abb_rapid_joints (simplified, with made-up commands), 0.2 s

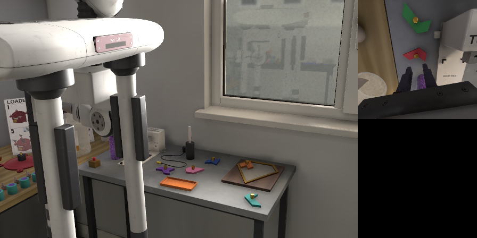R joints -77 91 96 90 89 84 -21, 710 298 80, 0 0 -100, 15 -99 0, 27. Torso joints 611. Base. Camera -652 -672 651, 86 42 -29, 44 -90 -2
MoveAbsJ [-77.4,91.4,95.5,90.5,88.6,84.5,-21.3], v10, fine, tool0;
g_MoveTo 26.8;
Set_torso [610.8];
Set_base [0.0,0.0,0.0];

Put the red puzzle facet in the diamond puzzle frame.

MoveAbsJ [-75.2,89.9,97.0,86.5,89.8,83.2,-27.5], v150, fine, tool0;
Set_base [-0.2,0.2,0.0];
